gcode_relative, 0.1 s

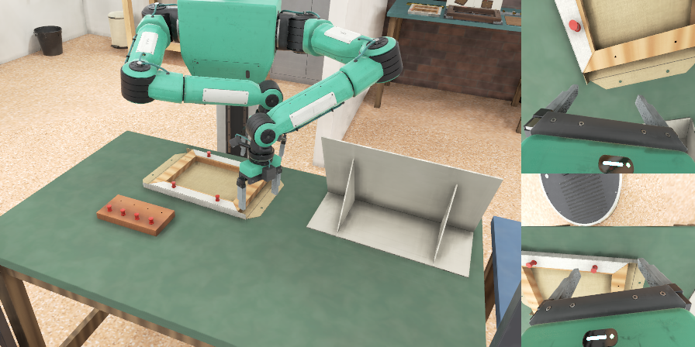R 373 157 67, -1 -8 -100, 8 99 -8, 110. L 593 177 58, 2 -1 -100, -75 66 -2, 110. Base. Camera 1605 290 784, -84 -9 -54, -13 99 3

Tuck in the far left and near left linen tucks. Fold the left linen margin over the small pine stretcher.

T1 G91 G1 X-0.6 Y-0.5 Z-10.8
T2 G91 G1 X0.8 Y-0.6 Z-12.0
